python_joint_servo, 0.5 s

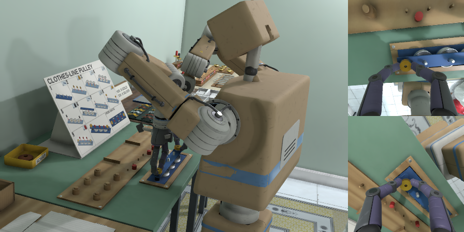R joints 123 11 -107 124 -65 17 55, 295 -117 44, 0 0 -100, -84 54 0, 15, tips 0 -16 144, 0 16 145. L joints 125 6 -106 130 -61 16 -48, 257 97 44, 0 0 -100, 14 -99 0, 19, tips 0 18 145, 0 -18 146. Torso joints 372. Base. Camera -325 1147 635, 44 -84 -32, -87 -49 9
right.servo_j([2.140, 0.187, -1.874, 2.160, -1.134, 0.302, 0.964])
right.gripper.move(0.015)
right.move_thumb(0.000, -0.016, 0.144)
right.move_index(0.000, 0.016, 0.145)
left.servo_j([2.182, 0.101, -1.842, 2.267, -1.064, 0.278, -0.835])
left.gripper.move(0.019)
left.move_thumb(0.000, 0.018, 0.145)
left.move_index(0.000, -0.018, 0.146)
torso.move(0.372)
base.move(0.000, 0.000, 0.000)

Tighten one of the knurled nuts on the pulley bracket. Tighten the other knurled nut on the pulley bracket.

right.servo_j([2.138, 0.182, -1.870, 2.150, -1.132, 0.298, 0.980])
right.gripper.move(0.000)
right.move_thumb(0.000, 0.020, 0.120)
right.move_index(0.000, -0.033, 0.105)
left.servo_j([2.186, 0.100, -1.841, 2.268, -1.061, 0.283, -0.997])
left.gripper.move(0.004)
left.move_thumb(0.000, -0.020, 0.120)
left.move_index(0.000, 0.035, 0.104)
